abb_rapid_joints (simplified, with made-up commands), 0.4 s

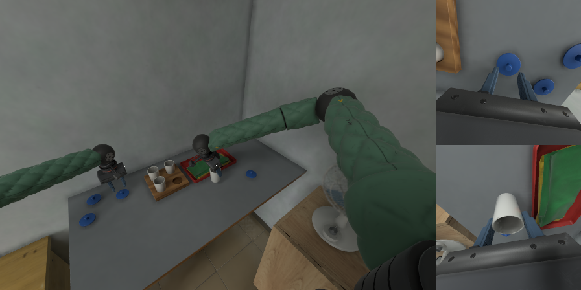R joints 93 44 -116 106 -108 82 -37, 750 -276 115, 7 -33 -94, 97 23 -1, 57. L joints 76 36 -94 82 80 -76 61, 878 198 64, 0 0 -100, -23 97 0, 41. Torso joints 854. Base. Camera 149 -34 744, 75 -31 -58, -38 -92 0
T_ROB_R: MoveAbsJ [92.8,44.2,-116.0,106.5,-108.1,82.0,-36.6], v10, fine, tool0;
T_ROB_R: g_MoveTo 57.0;
T_ROB_L: MoveAbsJ [76.1,36.3,-94.1,82.5,79.9,-76.0,61.1], v10, fine, tool0;
T_ROB_L: g_MoveTo 40.5;
Set_torso [853.9];
Set_base [0.0,0.0,0.0];

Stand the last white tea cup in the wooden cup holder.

T_ROB_R: MoveAbsJ [91.6,36.4,-114.1,100.7,-105.7,82.9,-35.2], v200, fine, tool0;
T_ROB_R: g_MoveTo 54.1;
T_ROB_L: MoveAbsJ [76.1,36.3,-94.1,82.6,79.9,-76.0,61.1], v10, fine, tool0;
